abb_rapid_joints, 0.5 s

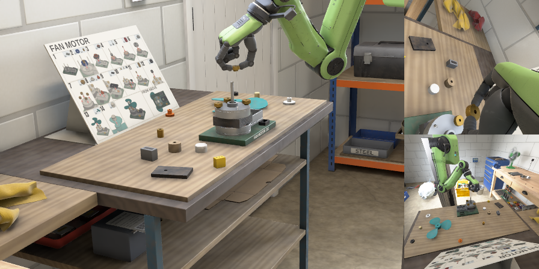R joints 3 18 140 -108 8, 413 -255 198, -3 -22 -97, 99 -13 0, 8, tips 17 30 107, 18 62 109, 7 44 63, -10 42 56. Torso joints 790. Base. Camera 1162 1061 491, -42 -86 -29, -89 45 -4
MoveAbsJ [3.4,17.5,139.8,-108.1,7.7], vmax, fine, tool0;
g_MoveTo 7.9;
Set_thumb [17.5,30.2,106.6];
Set_index [17.7,62.0,108.7];
Set_middle [6.7,44.3,62.9];
Set_ring [-10.1,42.4,56.1];
Set_torso [790.0];
Set_base [0.0,0.0,0.0];

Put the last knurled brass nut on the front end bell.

MoveAbsJ [-1.9,18.0,136.7,-99.6,8.6], vmax, fine, tool0;
g_MoveTo 0.0;
Set_thumb [17.4,34.0,104.5];
Set_index [19.0,55.1,105.6];
Set_middle [6.7,44.4,62.8];
Set_ring [-10.1,42.5,56.0];
